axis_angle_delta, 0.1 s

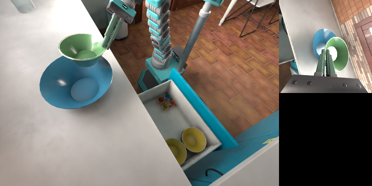R 581 283 1099, 71 36 -60, 70 -39 59, 3. Camera 664 649 1418, -26 -41 -87, -88 47 4

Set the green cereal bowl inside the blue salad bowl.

position: 0.7 0.4 -0.1; rotation: 0.44 -0.88 0.17 0.6; gripper: 0.0
